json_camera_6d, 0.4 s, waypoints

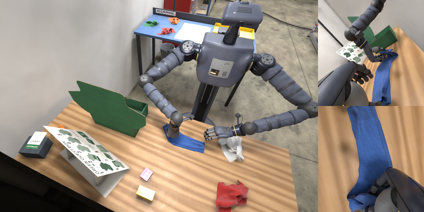R 88 156 1080, -23 -7 97, 19 97 12, 6, tips 10 17 124, 20 33 116, 5 42 120, -12 47 122, -28 49 110. L 322 189 989, -44 56 70, 89 32 31, 56, tips 15 -12 124, 21 -83 125, 4 -83 125, -13 -83 122, -28 -84 109. Base. Camera 962, 2 -65 -76
{"right": {"position": [0.088, 0.156, 1.080], "rotation": [0.955, -0.212, 0.208, 0.191, 0.975, 0.117], "gripper": 0.006, "thumb": [0.010, 0.017, 0.124], "index": [0.020, 0.033, 0.116], "middle": [0.005, 0.042, 0.120], "ring": [-0.012, 0.047, 0.122], "little": [-0.028, 0.049, 0.110]}, "left": {"position": [0.322, 0.189, 0.989], "rotation": [0.050, -0.764, 0.643, 0.895, 0.321, 0.311], "gripper": 0.056, "thumb": [0.015, -0.012, 0.124], "index": [0.021, -0.083, 0.125], "middle": [0.004, -0.083, 0.125], "ring": [-0.013, -0.083, 0.122], "little": [-0.028, -0.084, 0.109]}, "base": [0.000, 0.000, 0.000]}

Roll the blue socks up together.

{"right": {"position": [0.098, 0.178, 1.058], "rotation": [0.956, -0.207, 0.208, 0.202, 0.978, 0.046], "gripper": 0.006, "thumb": [0.010, 0.016, 0.124], "index": [0.019, 0.033, 0.115], "middle": [0.005, 0.042, 0.120], "ring": [-0.012, 0.047, 0.122], "little": [-0.028, 0.048, 0.110]}, "left": {"position": [0.322, 0.189, 0.989], "rotation": [0.050, -0.764, 0.643, 0.895, 0.321, 0.311], "gripper": 0.056, "thumb": [0.015, -0.012, 0.124], "index": [0.021, -0.084, 0.125], "middle": [0.004, -0.083, 0.125], "ring": [-0.013, -0.083, 0.122], "little": [-0.028, -0.085, 0.109]}, "base": [0.000, 0.000, 0.001]}
